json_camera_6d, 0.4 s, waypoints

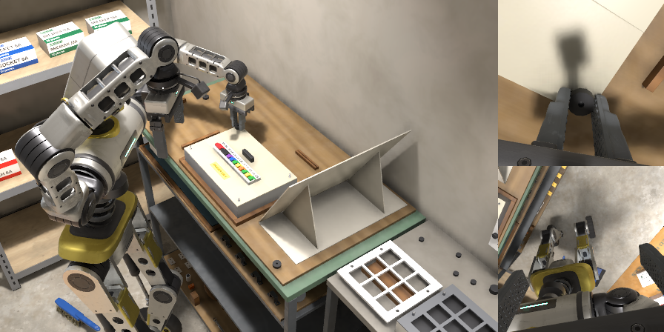R -165 -67 1226, 3 75 66, -19 65 -74, 110. L -36 -140 1974, 3 75 66, -75 -42 51, 22. Base. Camera 1281, -3 -75 -66
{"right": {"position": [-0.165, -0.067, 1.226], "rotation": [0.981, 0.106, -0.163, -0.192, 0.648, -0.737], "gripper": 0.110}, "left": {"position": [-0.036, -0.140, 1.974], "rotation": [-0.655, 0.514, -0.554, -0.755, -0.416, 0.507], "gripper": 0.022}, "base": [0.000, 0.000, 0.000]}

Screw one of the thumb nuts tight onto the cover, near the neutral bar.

{"right": {"position": [-0.165, -0.066, 1.226], "rotation": [0.981, 0.106, -0.162, -0.192, 0.648, -0.737], "gripper": 0.110}, "left": {"position": [-0.036, -0.139, 1.972], "rotation": [-0.999, 0.044, -0.005, -0.033, -0.658, 0.753], "gripper": 0.018}, "base": [0.000, 0.000, 0.000]}
